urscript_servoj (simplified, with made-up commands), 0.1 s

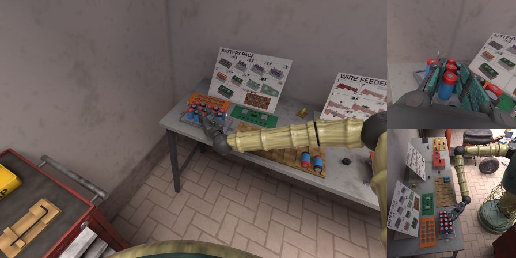R joints 90 24 60 104 -25 56 123, 851 120 91, 87 50 -5, 50 -87 0, 31. Torso joints 632. Base. Camera 131 17 665, 71 16 -68, 21 -98 0
servoj([1.5719, 0.4145, 1.0451, 1.8136, -0.4450, 0.9800, 2.1550])
rq_move(184)
set_torso([0.632])
set_base([0.000, 0.000, 0.0000])

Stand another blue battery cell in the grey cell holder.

rq_move(151)
set_base([0.000, 0.000, -0.0001])
